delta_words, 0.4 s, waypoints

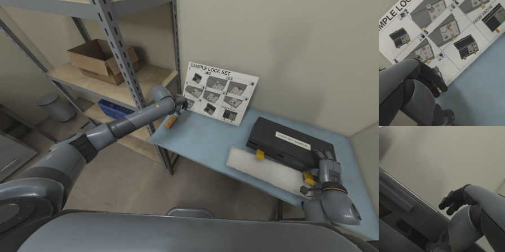R 573 564 232, 29 72 63, 30 -70 65, 65, tips 18 11 122, 28 93 125, 6 93 125, -13 41 67. L -44 544 540, 5 100 7, -57 8 -82, 34, tips 17 -22 123, 26 -72 125, 6 -72 124, -15 -72 121. Base. Camera 644, 0 79 61, 100 0 0

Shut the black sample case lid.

R right 3 down 11 near 2 tipaway 0 open 23t498477497i500500500m500500500r500500500 L right 2 down 1 away 1 tipaway 0t500500500i500500500m500500500r500500500 B500500500
